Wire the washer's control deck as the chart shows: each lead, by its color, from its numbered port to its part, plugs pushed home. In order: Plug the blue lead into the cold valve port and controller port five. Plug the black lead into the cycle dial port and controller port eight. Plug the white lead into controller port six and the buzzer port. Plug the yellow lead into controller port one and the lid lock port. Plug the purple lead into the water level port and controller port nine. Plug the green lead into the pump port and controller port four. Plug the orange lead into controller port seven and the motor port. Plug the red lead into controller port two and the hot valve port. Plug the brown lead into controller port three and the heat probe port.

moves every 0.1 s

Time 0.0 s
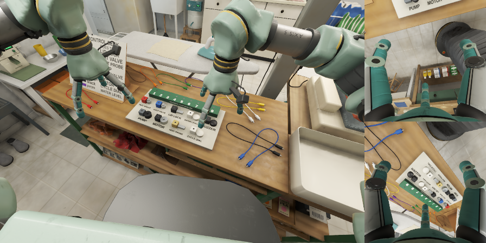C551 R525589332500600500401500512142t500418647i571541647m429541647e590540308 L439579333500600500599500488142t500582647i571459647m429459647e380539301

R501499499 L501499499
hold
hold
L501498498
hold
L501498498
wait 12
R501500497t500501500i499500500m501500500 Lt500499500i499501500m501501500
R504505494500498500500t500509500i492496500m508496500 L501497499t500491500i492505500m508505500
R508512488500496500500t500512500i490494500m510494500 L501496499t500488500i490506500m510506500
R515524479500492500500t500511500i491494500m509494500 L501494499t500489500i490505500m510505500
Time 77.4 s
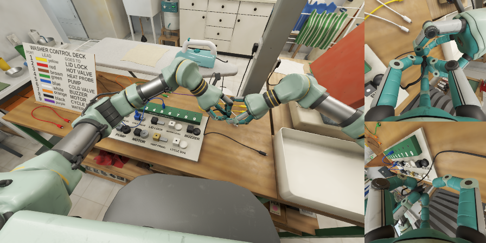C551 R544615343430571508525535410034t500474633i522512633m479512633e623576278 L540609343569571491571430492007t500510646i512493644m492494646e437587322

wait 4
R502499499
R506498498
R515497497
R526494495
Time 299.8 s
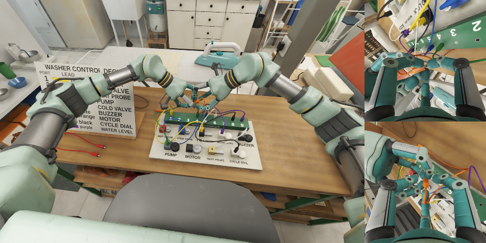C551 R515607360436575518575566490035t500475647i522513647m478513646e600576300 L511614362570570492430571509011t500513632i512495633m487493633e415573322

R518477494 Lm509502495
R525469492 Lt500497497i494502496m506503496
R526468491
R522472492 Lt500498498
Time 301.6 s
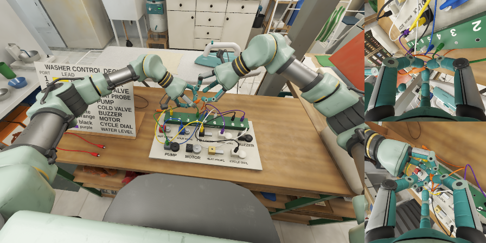C551 R517595359437576516576565490035t500475647i522513647m478513647e602568301 L511614362570570492430571509010t500512632i512495633m487493633e415573322

R495522501t500505498i493496497m506496497
R504523499500500500500t500503500i498499500m502499500
R506521499t500505498i494496497m506496497
R503517499t500510496i488493494m513493494
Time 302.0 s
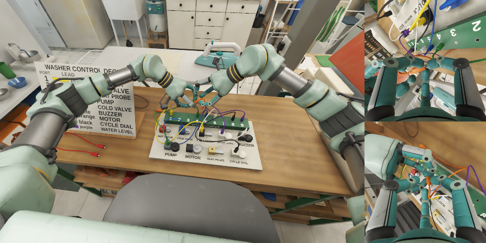C551 R516603360437576516576564490025t500479646i518510645m483510645e601573300 L511614362570570492430571509010t500512632i512495633m487493633e415573322

R497513500t500503501i498499501m502499501 Lm508502495
R494509501 Li492501495
Rt500499503i503502504m497502504
Rt500503501i499499502m501499502
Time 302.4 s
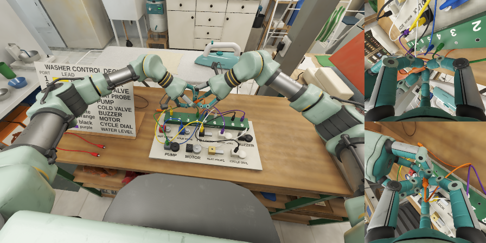C551 R515607361437576516576564490018t500483647i515509646m486508646e600575300 L511614362570570492430571509010t500512632i512495633m487493633e415573322

R499499499t500505500i497498501m503498501 Lt500500501
R499499498t500505500i496498500m504498500
Rt500505500i495497500m505497500
Rt500502499i498499499m502499499
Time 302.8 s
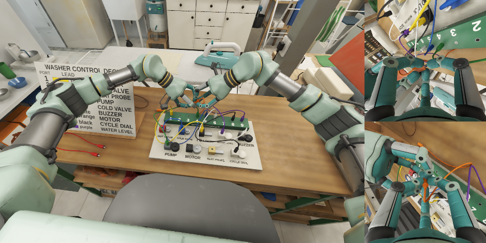C551 R515607361437576516576565490011t500487647i512507647m488507648e600575300 L511614362570571492430571509010t500513632i512495633m487494633e415573322

Rt500512494i485491491m516491491 Li492500495
Rt500522487i473484480m527484480 Lt500499500
Rt500528482i467481473m533481472
hold
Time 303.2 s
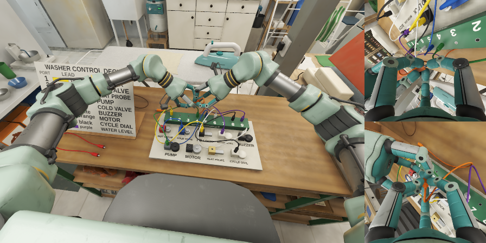C551 R515607361437576516576564490007t500489646i510506646m490506647e600575300 L511614362570570492430571509010t500512632i512495633m487493633e415573322

Li491501495
hold
Lm509503495
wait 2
Li495500498m504501498
Li499500500m500500499
Lt500502500i501499500m499499500
Lt500503500i503498500m498499500
Lt500505500i504498500m497498500
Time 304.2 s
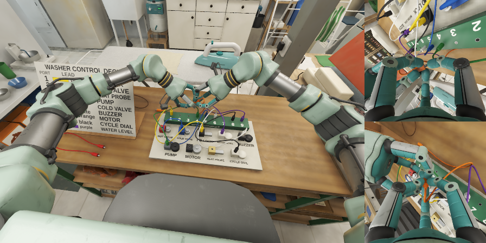C551 R515607361437576516576564490007t500490646i510506646m490506647e600575300 L511614362570570492430571509013t500514632i513494633m486493633e415573322

Lt500508500i508495500m493495500
Lt500509501i508494500m493495500
Lt500507500
hold
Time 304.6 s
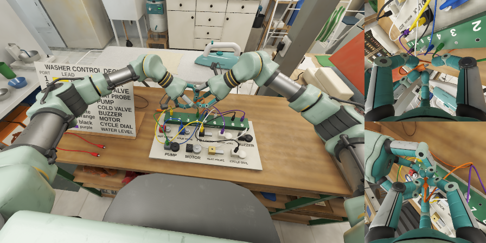C551 R515607361437576516576564490007t500490646i510506646m490506647e600575300 L511614362570570492430571509032t500524633i521489633m479488633e415573322

hold
Li500499499
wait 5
L497498499
L491498500
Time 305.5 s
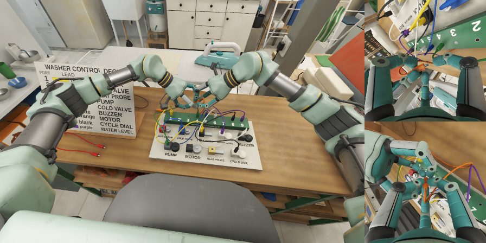C551 R515607361437576516576565490007t500490646i510506646m490506647e600575300 L511614362570570492430571509034t500525632i522487632m478487633e415573322

L481496499
L470494496
L459491488501501500500
L450489478502502501500
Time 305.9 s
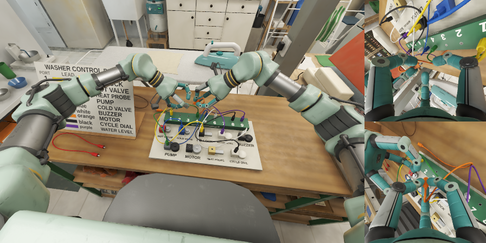C551 R515607360437576516576565490007t500490646i510506646m490506647e600575300 L501612360570571492430571509034t500525632i522487632m478487633e408572319

L450489471508508502500
L455491470516516504500
L465495475525528506500
L474500482533538509500
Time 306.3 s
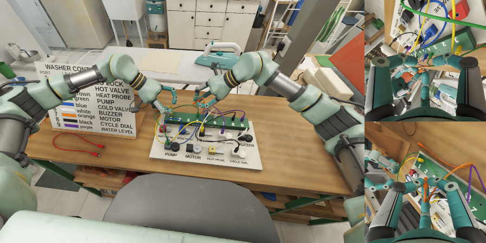C551 R515607361437576516576564490007t500490646i510506646m490506647e600575301 L486610351565575492432563537034t500525632i522487632m478487633e394568312

L481501486537547511500
L484499487538551512500
L485491487536554512500
L485482488534556512500
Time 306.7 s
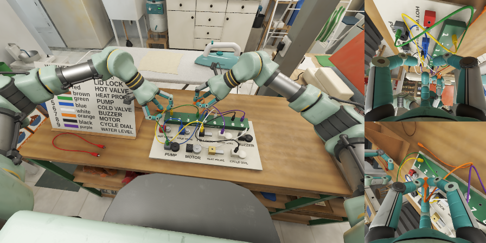C551 R515608361437576516576564490007t500490646i510506646m490506647e600575300 L480610347550586494464527589034t500525632i522487632m478487633e391561311

L485474494532557512500
L486470501529558513500
L487472512526559513500
L489477522523561514500
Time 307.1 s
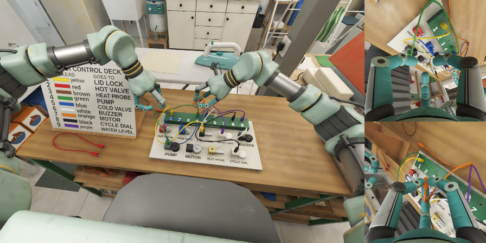C551 R515607361437576516576564490007t500490646i510506646m490506647e600575301 L474601349533594496529494596034t500525632i522487632m478487633e394549314

L490491534520562514500
L492510544517563514500
L492529551514563514500
L492544553511563515500
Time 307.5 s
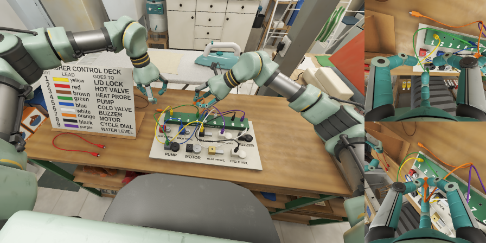C551 R515607361437576516576564490007t500490646i510506646m490506647e600575301 L471605364515599497586489550034t500525632i522487632m478487633e405541320

L493550549509557514500
L494550540506548511500
L496542527504534508500
L497530514503520504500
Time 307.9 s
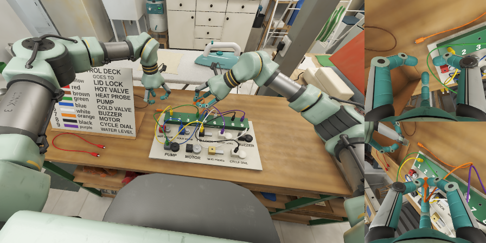C551 R515608360437576516576564490007t500490646i510506646m490506647e599575300 L468621377501600499600499499034t500525632i522487632m478487633e420546325

L499518505502509502500
hold
hold
hold
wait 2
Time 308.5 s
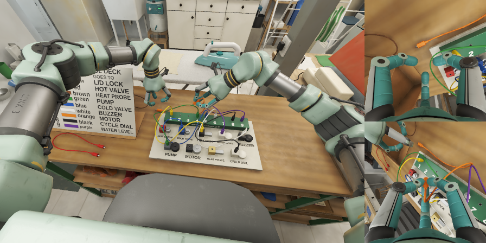C551 R515607360437576516576564490007t500490646i510506646m490506647e600575300 L468625378500600500600500495034t500525632i522487632m478487633e422549326

hold
hold
L498497489500498500500
L497495477501496501500
L494491458501491502500
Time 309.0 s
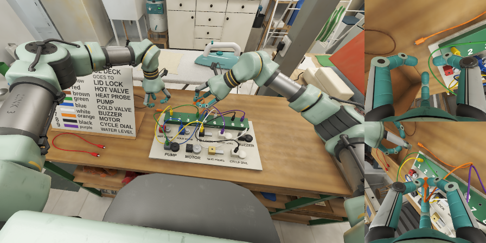C551 R515608360437576516576565490007t500490646i510506646m490506647e600575300 L468624374500600500600500497034t500525632i522487632m478487633e420548325

L493486443502486502500
L491477436504476503500
L492468437506466504500
L493459447508455505500
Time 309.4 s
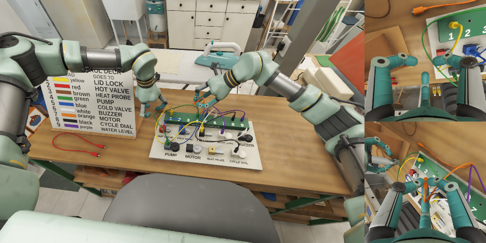C551 R515607360437576516576564490007t500490646i510506646m490506647e600575300 L465617354495600505597503526034t500525632i522487632m478487633e408543321

L495455462510449505500
L499457488510451504500
L502465512509458503500
L504480533507470502500
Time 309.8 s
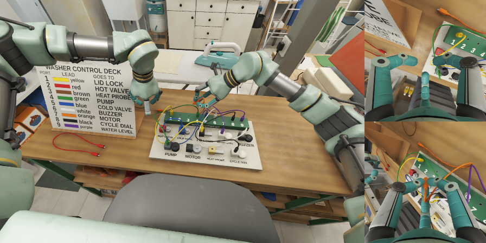C551 R515607361437576516576565490007t500490646i510506646m490506647e600575301 L464604351486598512569501572034t500525632i522487632m478487633e406535319

L505494543505481502500
L505509541
L504519533501496500500
L503526526
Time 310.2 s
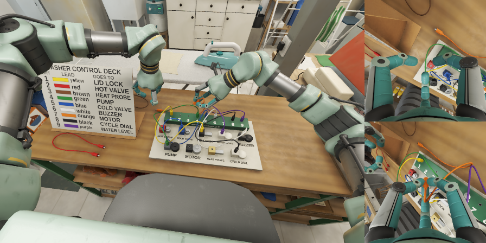C551 R515608361437576516576564490007t500490646i510506646m490506647e599575300 L465607364484598512560500580034t500525632i522487632m478487633e414536322

L502528523
L503529523
L503529523
L503528522
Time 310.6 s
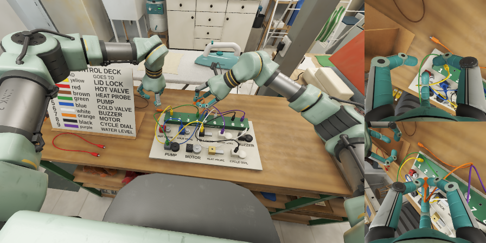C551 R515607361437576516576564490007t500490646i510506646m490506647e600575300 L466617372484598512559500580034t500525632i522487632m478487633e419543325

L502526520
L502520516
L501514511
L501507506
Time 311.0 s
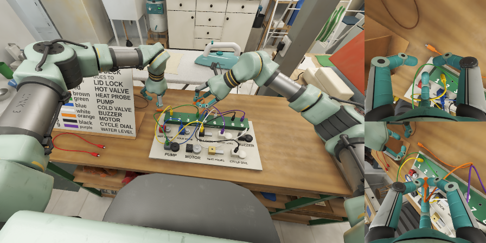C551 R515607360437576516576564490007t500490646i510506646m490506647e600575300 L467624378484598512559500580034t500525632i522487632m478487633e423549326

hold
hold
hold
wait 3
L500491495
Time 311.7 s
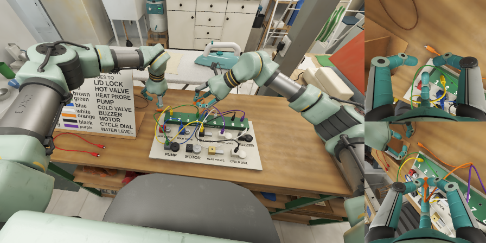C551 R515607360437576516576564490007t500490646i510506646m490506647e600575300 L467625379484598513560499580034t500525632i522487632m478487633e424549327

L500481490
L499467481
L498458471
L492457458
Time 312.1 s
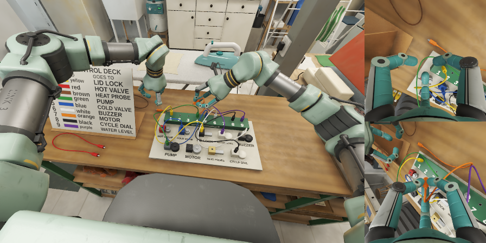C551 R515607360437576516576565490007t500490646i510506646m490506647e600575300 L467615372484598513560499580034t500525632i522487632m478487633e420544325

R500498499 L486462446
R500497499500501500500 L478473435
R499493500500502500500 L472481429
R497482501501506501500 L469487425
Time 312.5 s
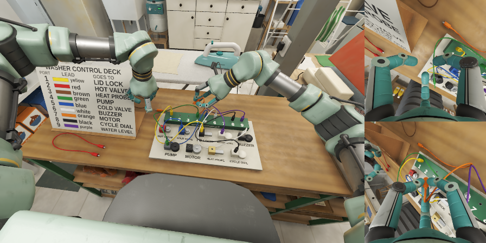C551 R515607361437576517576565489007t500490646i510506646m490506647e600575301 L460606351484598514560498580034t500525632i522487632m478487633e406536319

R495468503502510503500 L466489426
R492451505504515505500 L461492436498500499500
R491438507504519507500 L453494450496500497500
R489430508504522508500 L443499470494500494500
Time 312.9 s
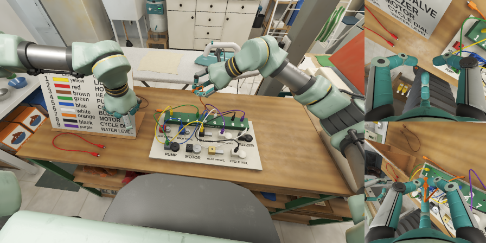C551 R512591364437572531569569479007t500490646i510506646m490506647e600570301 L446603331486598512560498580034t500525632i522487632m478487633e389534308

R488427509504522510500e494478508 L438502487492500493500
R488427509505522512500e491479509 L444504498493500493500
R488427509505521513500e488479510 L458504502495500494500
R489428510505520514500e485478511 L477502501
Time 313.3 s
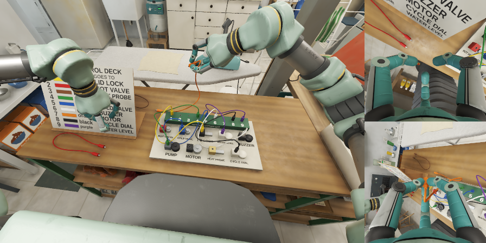C551 R509566368439561550552579467007t500490646i510506646m490506647e599562304 L429605330495600505560499580034t500525632i522487632m478487633e373539292

R488430511505518515500 L491500500
R485437516506514514500
R480443522508510513500
R475452529509506511500
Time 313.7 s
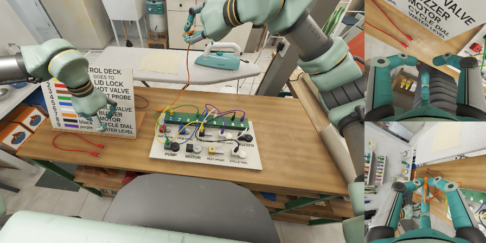C551 R503545374439548563534588466007t500490646i510506646m490506647e592555308 L428605330495600504560499580034t500525632i522487632m478487633e371540290

R471457533509503510500
R469461535509501510500
R469461536510500509500
R469462536510500509500
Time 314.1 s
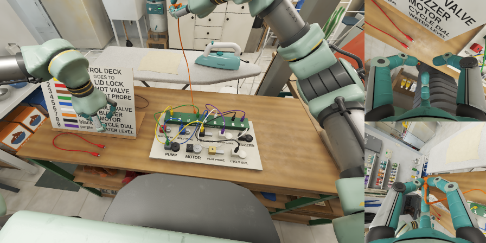C551 R492531387435534568523594475007t500490646i511506646m490506647e579552313 L428605330495600504560499580034t500525632i522487632m478487633e371540290

R471462536510500509500
R475465534509500509500
R481469531509501508500
R491477524
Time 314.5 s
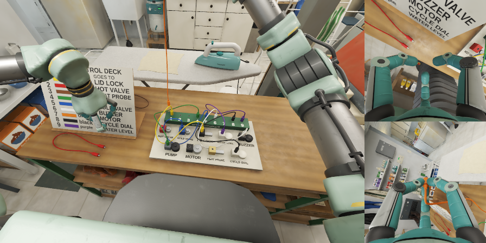C551 R483520399433521571514598485007t500490646i511506646m490506647e565548316 L428605330495600504560499580034t500525632i522487632m478487633e372540290

R499485516505501503500
R503492508
hold
R502498499
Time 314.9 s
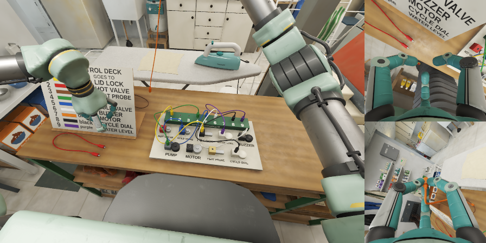C551 R483518402433518572512598487007t500490646i511506646m490506647e562547316 L428605330495600504560499580034t500525632i522487632m478487633e371540290

hold
hold
hold
hold
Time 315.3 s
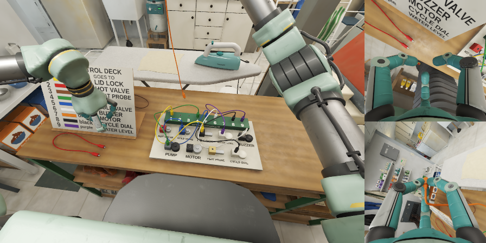C551 R483517402433518572512598487007t500490646i511506646m490506647e562547316 L428605330495600504560499580034t500525632i522487632m478487633e372540290

hold
hold
hold
R503498497 L502498499
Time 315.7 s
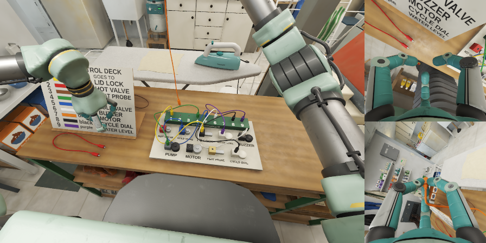C551 R483517402433518572512598487007t500490646i511506646m490506647e562547316 L428605330495600504560499580034t500525632i522487632m478487633e371540290

hold
hold
hold
hold
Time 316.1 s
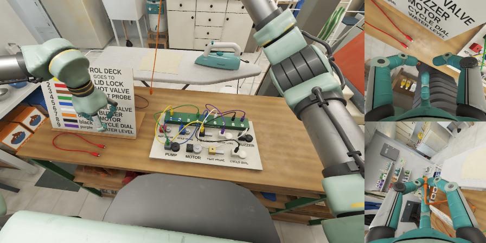C551 R484517402433518572512598487007t500490646i511506646m490506647e562547316 L428605330495600504560499580034t500525632i522487632m478487633e372540290

hold
hold
hold
hold
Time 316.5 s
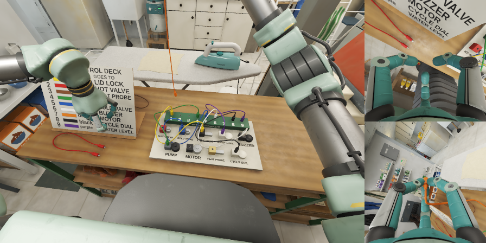C551 R484517402433518572512598487007t500490646i511506646m490506647e562547316 L428605330495600504560499580034t500525632i522487632m478487633e372540290

hold
hold
hold
hold
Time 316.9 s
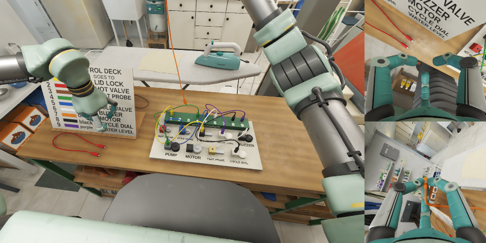C551 R484517402433518572512598487007t500490646i511506646m490506647e562547316 L428605330495600504560499580034t500525632i522487632m478487633e372540290

hold
hold
hold
hold
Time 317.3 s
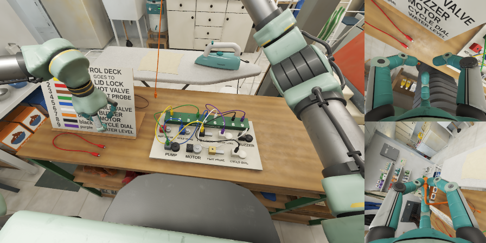C551 R484517402433518572512598487007t500490646i511506646m490506647e562547316 L428605330495600504560499580034t500525632i522487632m478487633e372540290

hold
hold
hold
hold
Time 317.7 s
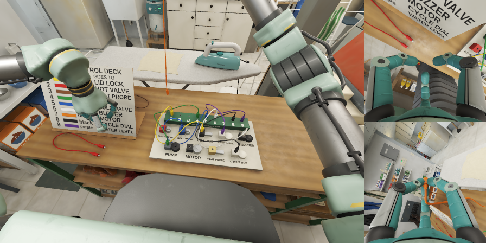C551 R484517402433518572512598487007t500490646i511506646m490506647e562547316 L428605330495600504560499580034t500525632i522487632m478487633e372540290

hold
hold
hold
hold
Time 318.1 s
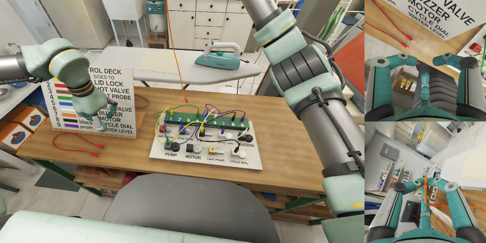C551 R484517402433518572512598487007t500490646i511506646m490506647e562547316 L428605330495600504560499580034t500525632i522487632m478487633e372540290

hold
hold
hold
hold
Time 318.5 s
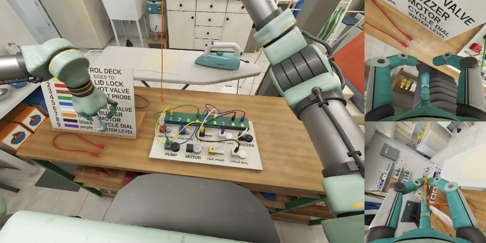C551 R484517402433518572512598487007t500490646i511506646m490506647e562547316 L428605330495600504560499580034t500525632i522487632m478487633e372540290

hold
hold
hold
hold
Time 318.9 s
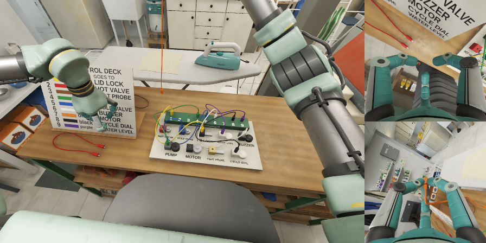C551 R484517402433518572512598487007t500490646i511506646m490506647e562547316 L428605330495600504560499580034t500525632i522487632m478487633e372540290

hold
hold
hold
hold
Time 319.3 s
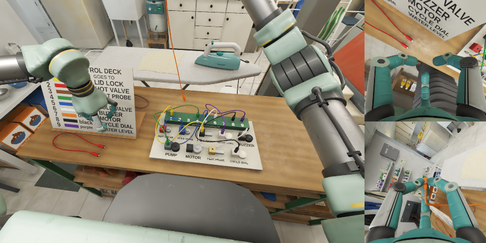C551 R484517402433518572512598487007t500490646i511506646m490506647e562547316 L428605330495600504560499580034t500525632i522487632m478487633e372540290

hold
hold
hold
hold
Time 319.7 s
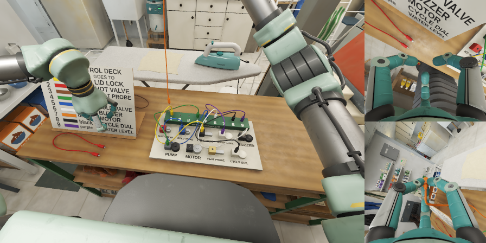C551 R484517402433518572512598487007t500490646i511506646m490506647e562547316 L428605330495600504560499580034t500525632i522487632m478487633e372540290

hold
hold
hold
hold
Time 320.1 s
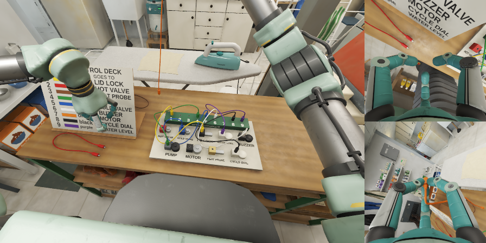C551 R484517402433518572512598487007t500490646i511506646m490506647e562547316 L428605330495600504560499580034t500525632i522487632m478487633e372540290

hold
hold
hold
hold
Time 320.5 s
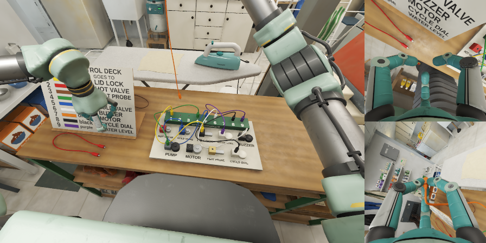C551 R484517402433518572512598487007t500490646i511506646m490506647e562547316 L428605330495600504560499580034t500525632i522487632m478487633e372540290

hold
hold
hold
hold
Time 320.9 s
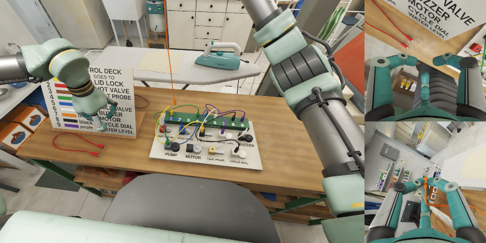C551 R484517402433518572512598487007t500490646i511506646m490506647e562547316 L428605330495600504560499580034t500525632i522487632m478487633e372540290

hold
hold
hold
hold
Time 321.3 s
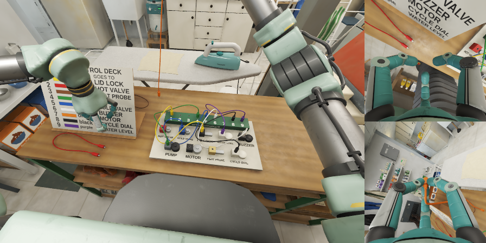C551 R484517402433518572512598487007t500490646i511506646m490506647e562547316 L428605330495600504560499580034t500525632i522487632m478487633e372540290

hold
hold
hold
hold
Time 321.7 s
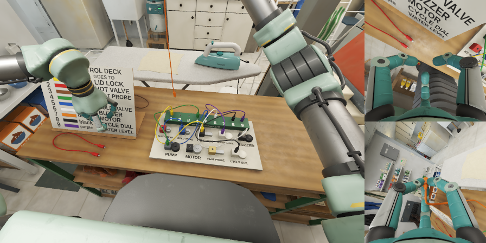C551 R484517402433518572512598487007t500490646i511506646m490506647e562547316 L428605330495600504560499580034t500525632i522487632m478487633e372540290

hold
hold
hold
hold
